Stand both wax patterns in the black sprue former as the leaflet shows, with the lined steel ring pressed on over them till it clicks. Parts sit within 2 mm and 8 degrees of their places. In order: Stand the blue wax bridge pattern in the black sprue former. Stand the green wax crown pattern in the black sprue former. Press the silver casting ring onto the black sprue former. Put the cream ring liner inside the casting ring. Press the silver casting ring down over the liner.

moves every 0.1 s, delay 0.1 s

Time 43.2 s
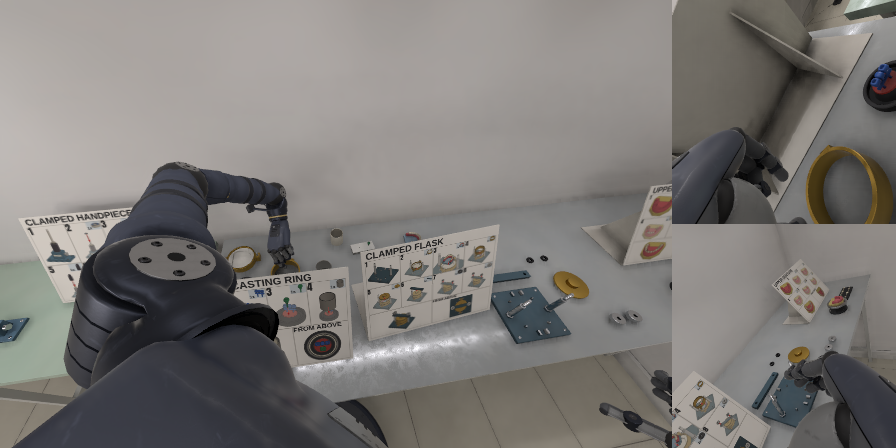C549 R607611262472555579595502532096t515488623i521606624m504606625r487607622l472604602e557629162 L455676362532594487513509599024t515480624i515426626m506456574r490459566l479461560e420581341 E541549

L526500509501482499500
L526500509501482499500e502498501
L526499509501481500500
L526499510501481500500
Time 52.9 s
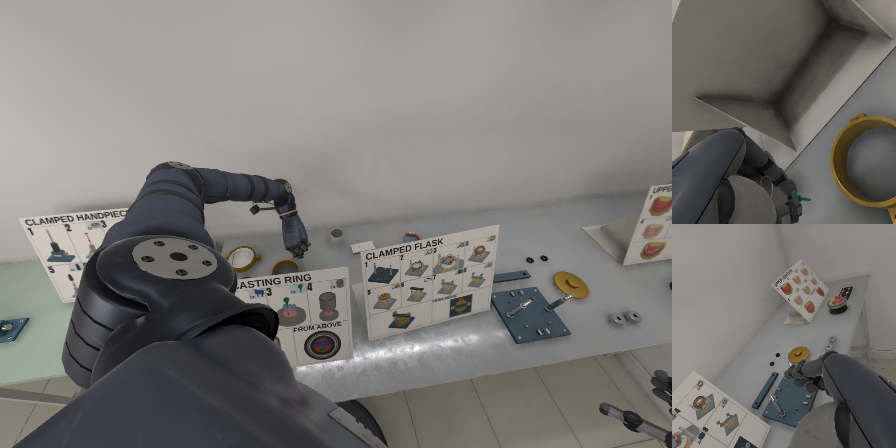C549 R607611262472555579595502532096t515488623i521606624m504606625r487607622l472604602e557630162 L465673365530595498493505600000t516464624i516443625m506455562r490457556l478459551e418580340 E541549

L475498490499518501500t500496499i501504499m500501503r500500502l500500502
L476499491500518501500t500495499i501505499
L476499491500519500500r500501502l501501502
L477498491499519500500m500500501
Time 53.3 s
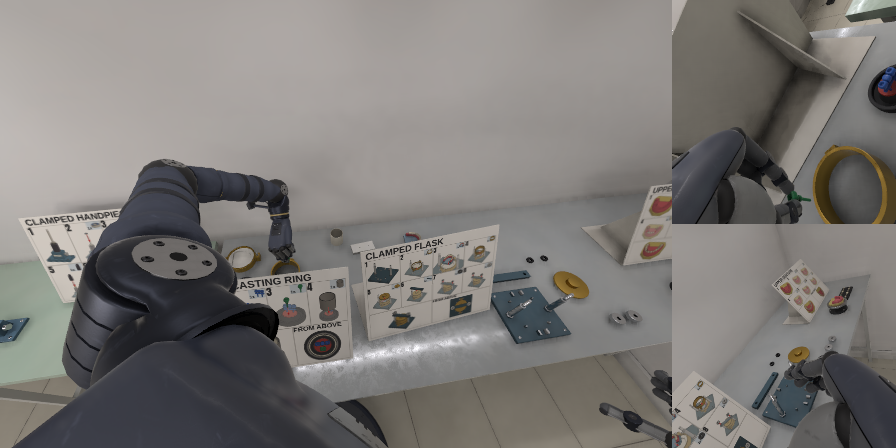C549 R607611262472555579595502532096t515488623i521606624m504606625r487607622l472604602e557630162 L453673360528595488524505597000t516464624i516443626m506456565r490458558l478459553e415578340 E541549

L477498491499519500500t500495498
L477499491499518500500
L478499491499518501500
L478499492500519501500
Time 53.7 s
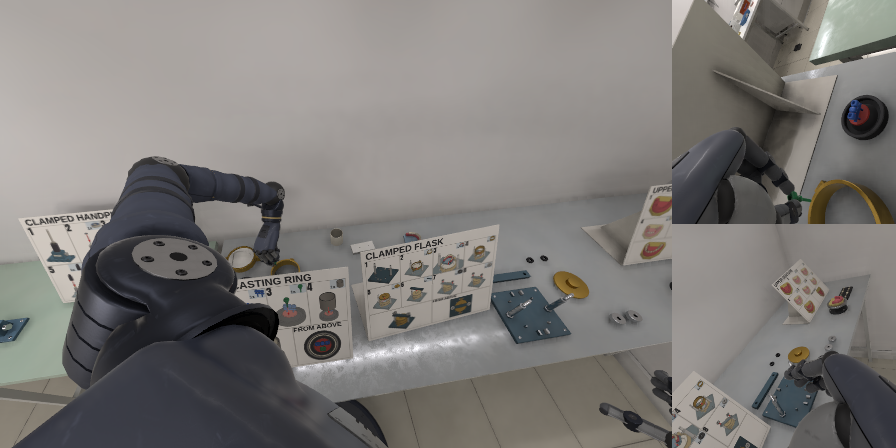C549 R607611262472555579595502532096t515488623i521606624m504606625r487607622l472604602e557630162 L444672356525595480547506588000t516464624i516443626m506456566r490459559l479460554e413576339 E541549

L479500492500519500500
L479500492499518500500t500494498i500507497r500499499l500499499
L479500492499518501500t500495499i500505498
L480500493499519501500t500496499i500504499l501500500
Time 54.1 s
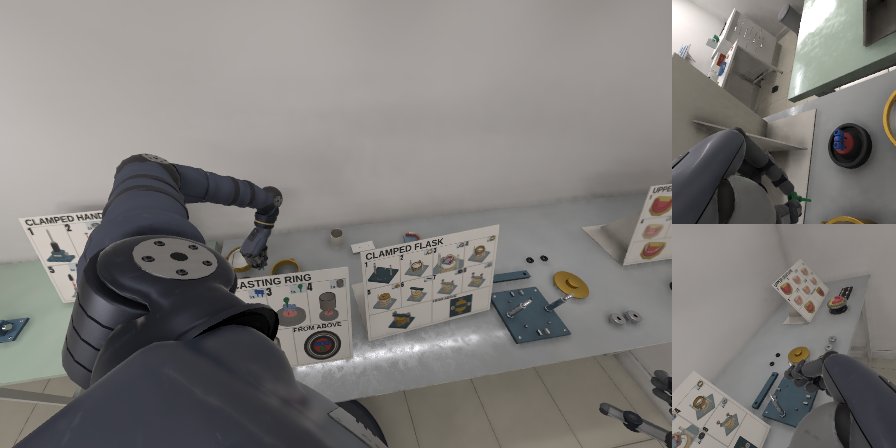C549 R607611262472555579595502532096t515488623i521606624m504606625r487607622l472604602e557630162 L434672352518595474570507571000t516464624i516443625m506456566r490458559l479459553e410574337 E541549

L481501493499519501500m500500501r500501501l500501501
L481501493499518501500t500495499i501505499
L482501493500518501500t500496499i501504499
L483502494500519501500
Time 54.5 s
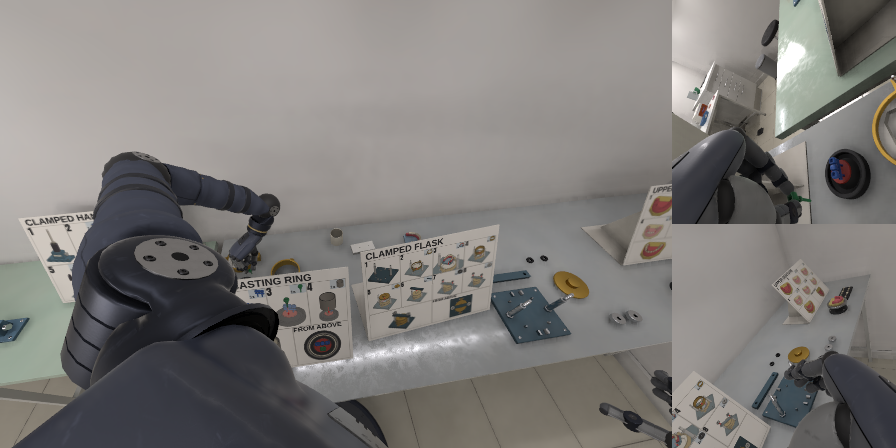C549 R607611262472555579595502532096t515488623i521606624m504606625r487607622l472604602e557630162 L425672349509595469587508549000t515464624i516443626m506456567r490459559l478460554e408572336 E541549

L484504494499518501500m500500501
L487506495499517501500i500505498
L489507496499515501500
L491509497500512501500
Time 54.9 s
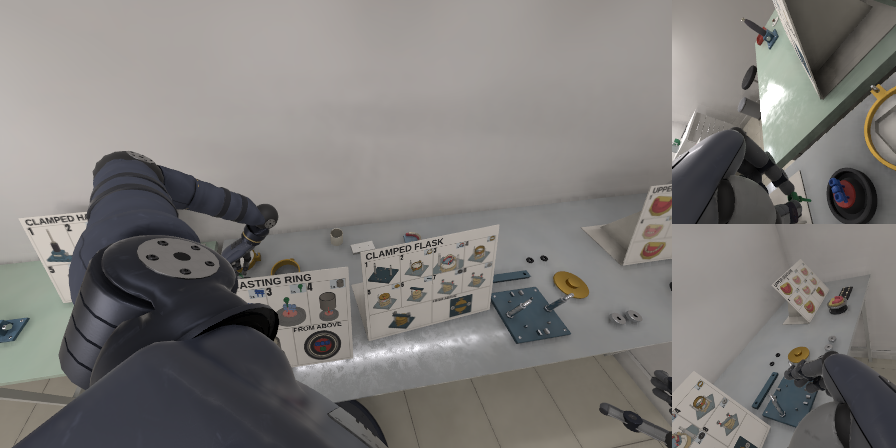C549 R607611262472555579595502532096t515488623i521606624m504606625r487607622l472604602e557630162 L419674347499594467597510524000t515464624i516443625m506456567r490459559l478460554e406571334 E541549

L494511498500508500500
L497508499500504500500i500503499
Lr500500501l501500501
hold
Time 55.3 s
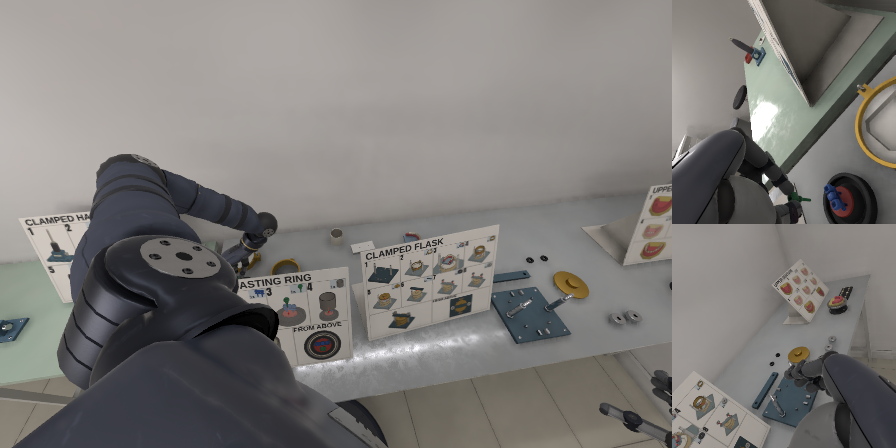C549 R607611262472555579595502532096t515488623i521606624m504606625r487607622l472604602e557630162 L416678346495594467599510514000t515464624i516443625m506456568r490459559l478460554e406572334 E541549

hold
L500508500500500499500
L500516500500500498500
L500518500500500498500e508507504
L500516501500499498500
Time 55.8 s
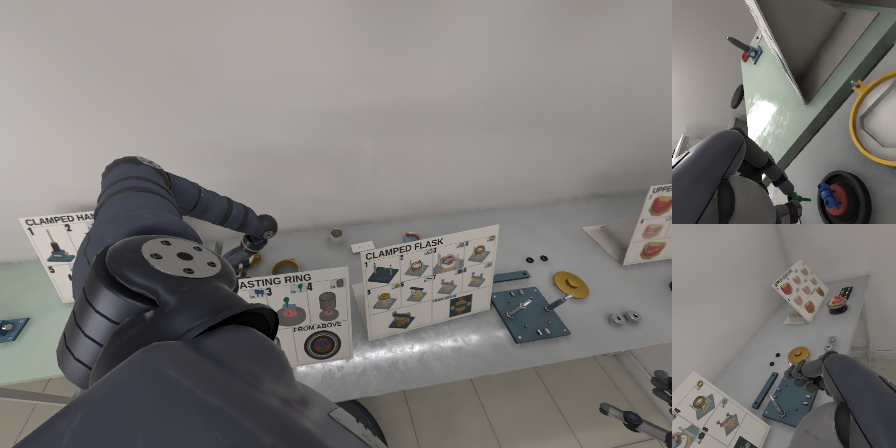C549 R607611262472555579595502532096t515488623i521606624m504606625r487607622l472604602e557629162 L416682346497594467599508514000t515464624i516443625m506456568r490459560l479460555e408575336 E541549

L500511501
L500507499
L500503499
L499501500
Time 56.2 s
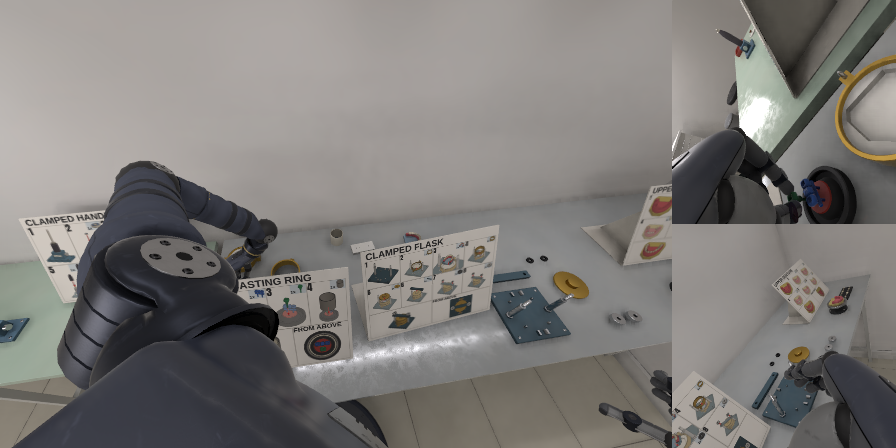C549 R607611262472555579595502532096t515488623i521606624m504606625r487607622l472604602e556630162 L416687346498594467599507514000t515464624i516443625m506456568r490459560l479460555e410577336 E541549

hold
L500501500
hold
hold
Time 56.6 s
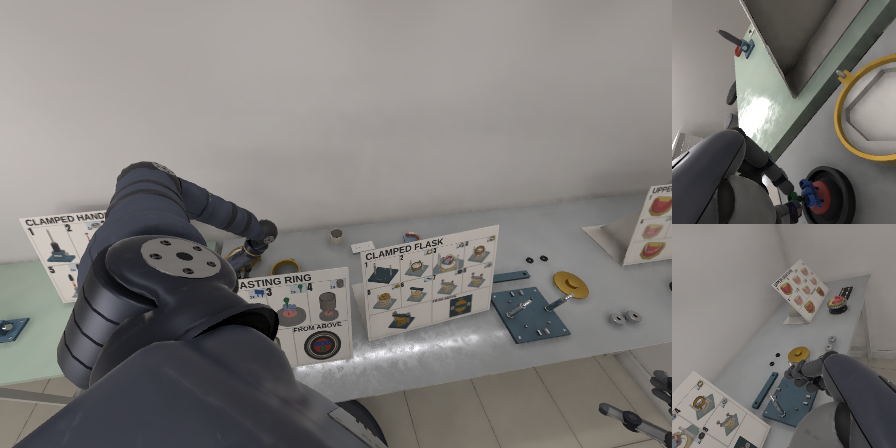C549 R607611262472555579595502532096t515488623i521606624m504606625r487607622l472604602e556630162 L416687346498594467599507514000t515464624i516443625m506456568r490459560l479460555e410577336 E541549

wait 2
L500501500
hold
L500502500
L500502500
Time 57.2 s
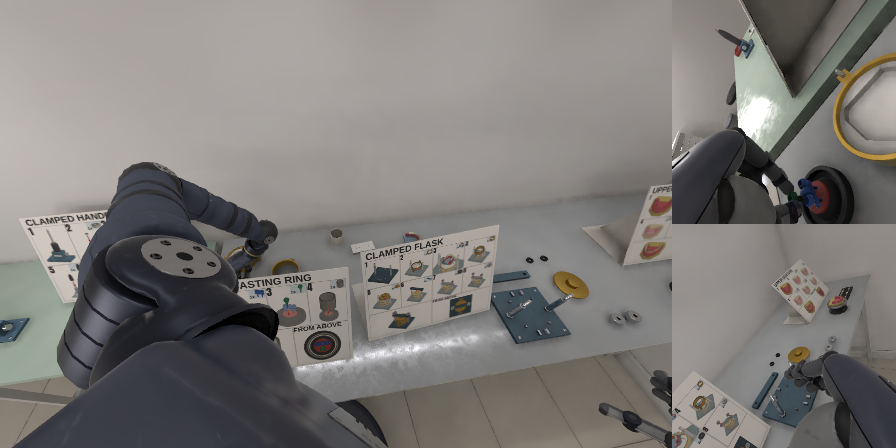C549 R607611262472555579595502532096t515488623i521606624m504606625r487607622l472604602e556630162 L416688346498594467599507514000t515464624i516443625m506456568r490459560l479460555e410578336 E541549

L501503500
hold
hold
hold
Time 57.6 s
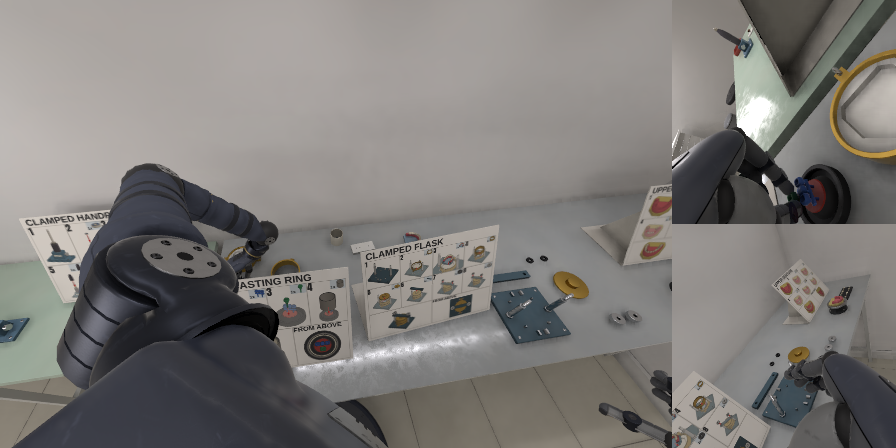C549 R607611262472555579595502532096t515488623i521606624m504606625r487607622l472604602e556630162 L416689346498594467599507514000t515464624i516443625m506456568r490459560l479460555e411578336 E541549

hold
L500501500
hold
hold
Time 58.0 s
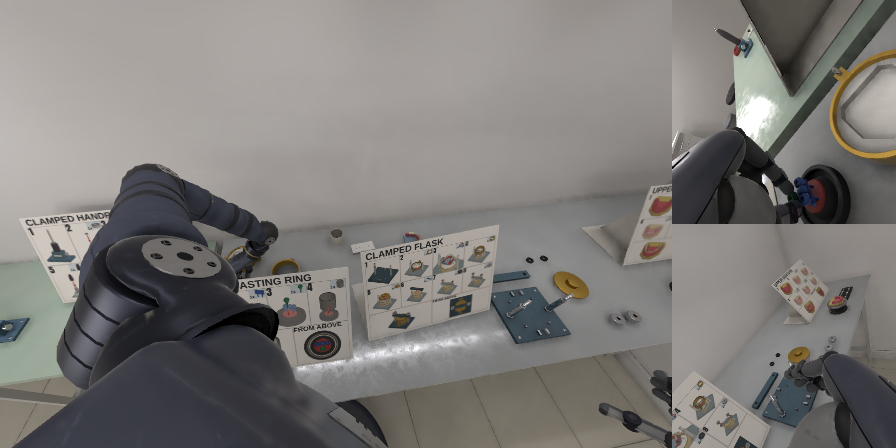C549 R607611262472555579595502532096t515488623i521606624m504606625r487607622l472604602e557630162 L416689346498594467599507514000t515464624i516443625m506456568r490459560l479460555e411578336 E541549

hold
L499498500
L499496500
hold
hold
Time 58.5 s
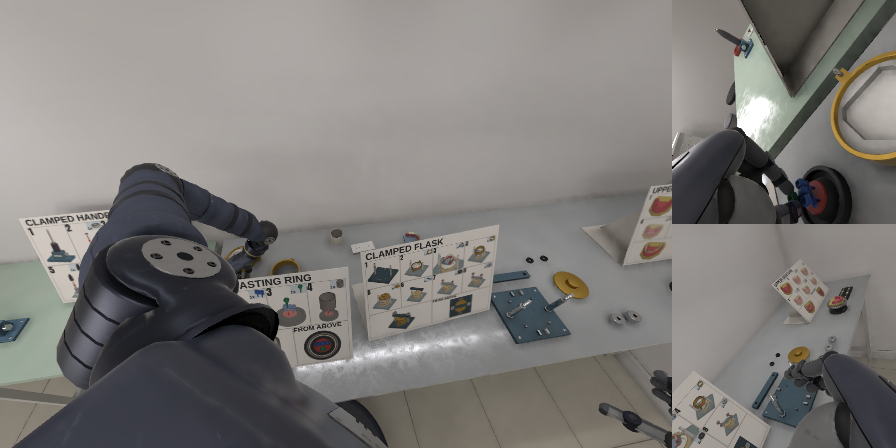C549 R607611262472555579595502532096t515488623i521606624m504606625r487607622l472604602e556630162 L416688346498594467599507514000t515464624i516443625m506456568r490459560l479460555e410578336 E541549

L500501499
L500502499
hold
L500501500
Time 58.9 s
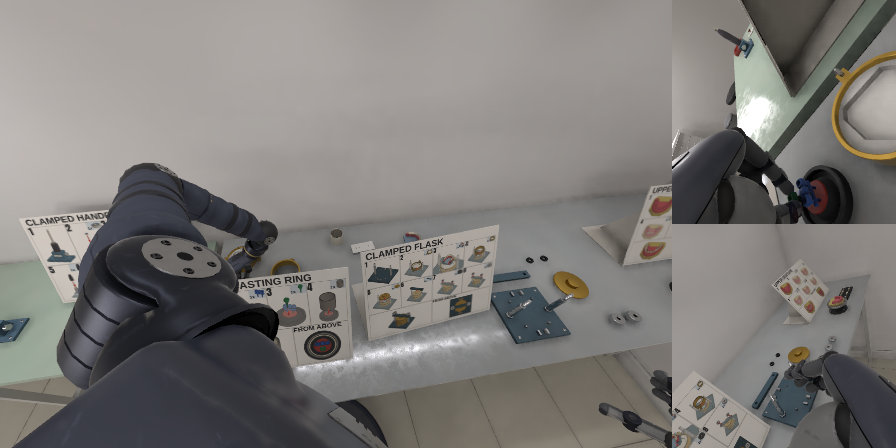C549 R607611262472555579595502532096t515488623i521606624m504606625r487607622l472604602e556630162 L416688346498594467599507514000t515464624i516443625m506456568r490459560l479460555e410578336 E541549

hold
hold
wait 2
L500501500
hold
